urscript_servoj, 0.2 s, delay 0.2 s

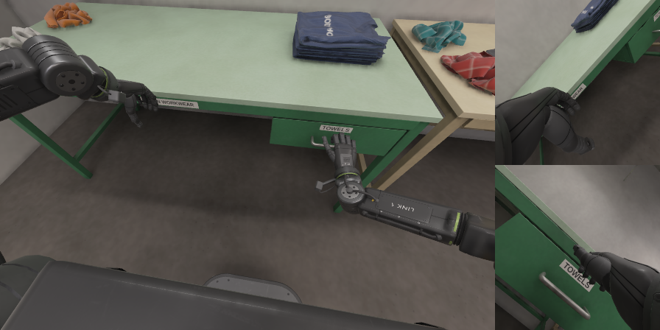R joints 55 52 -97 102 -45 -60 120, 591 -208 694, 77 3 -64, 64 3 77, 0, tips 54 80 67, 20 68 88, 4 71 94, -11 66 89, -27 58 77. L joints 127 81 -123 119 77 -57 33, 487 335 862, 1 0 -100, -99 15 -1, 51, tips 12 -8 105, 18 -71 105, 3 -71 105, -11 -71 102, -23 -73 92. Torso joints 545. Base. Head 9 54. Camera 125 11 1205, 57 9 -81, 15 -99 0
servoj([0.9602, 0.8998, -1.6882, 1.7764, -0.7903, -1.0432, 2.0938]) # right
rq_move(255) # right
set_thumb([0.054, 0.080, 0.067]) # right
set_index([0.020, 0.068, 0.088]) # right
set_middle([0.004, 0.071, 0.094]) # right
set_ring([-0.011, 0.066, 0.089]) # right
set_little([-0.027, 0.058, 0.077]) # right
servoj([2.2150, 1.4152, -2.1541, 2.0730, 1.3365, -1.0021, 0.5820]) # left
rq_move(94) # left
set_thumb([0.012, -0.008, 0.105]) # left
set_index([0.018, -0.071, 0.105]) # left
set_middle([0.003, -0.071, 0.105]) # left
set_ring([-0.011, -0.071, 0.102]) # left
set_little([-0.023, -0.073, 0.092]) # left
set_torso([0.545])
set_base([0.000, 0.000, 0.0000])
set_head([0.1498, 0.9483])

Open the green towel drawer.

servoj([0.9263, 0.7835, -1.6745, 1.5715, -0.8936, -1.0649, 2.2118]) # right
set_index([0.019, 0.068, 0.088]) # right
set_ring([-0.011, 0.065, 0.089]) # right
servoj([2.2153, 1.4160, -2.1539, 2.0721, 1.3378, -1.0021, 0.5799]) # left
set_thumb([0.013, -0.007, 0.104]) # left
set_index([0.017, -0.072, 0.105]) # left
set_middle([0.004, -0.071, 0.105]) # left
set_little([-0.024, -0.073, 0.092]) # left
set_base([0.000, 0.000, -0.0001])
